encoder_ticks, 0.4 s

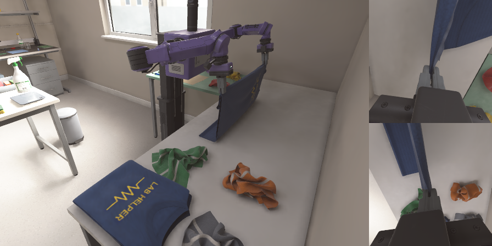R joints 134 84 61 134 -49 -112 -2, 394 -303 1068, 18 -1 -98, 98 -6 18, 4. L joints 129 81 63 124 -50 -108 -17, 435 323 1067, 18 -1 -98, -98 5 -18, 8. Torso joints 778. Base. Camera 722 -1154 1416, -46 73 -50, 85 53 0
3569,3008,2744,3569,1496,777,2027,4,3518,2970,2767,3462,1474,822,1859,8,778,0,0,2048

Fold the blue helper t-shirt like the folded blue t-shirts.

3569,3007,2744,3567,1497,777,2027,1,3518,2969,2766,3461,1474,822,1859,8,778,0,0,2048
